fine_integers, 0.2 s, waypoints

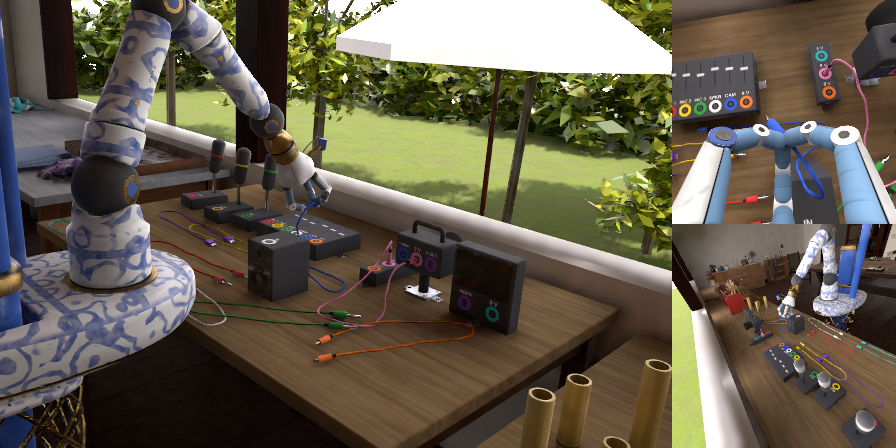R 584 35 943, 57 -3 -82, -52 -79 -33, 2, tips 0 -7 130, 9 4 133, -9 4 133. Base. Camera -429 -1058 1376, 67 68 -31, 72 -69 5
58434,3504,94299,-26887,9404,-8477,162,0,-675,12968,878,365,13257,-945,375,13253,0,0,0

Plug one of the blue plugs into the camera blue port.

58608,-1746,94220,-26090,11198,-10693,0,0,-377,12792,-271,-137,12398,196,-115,12394,8,0,0
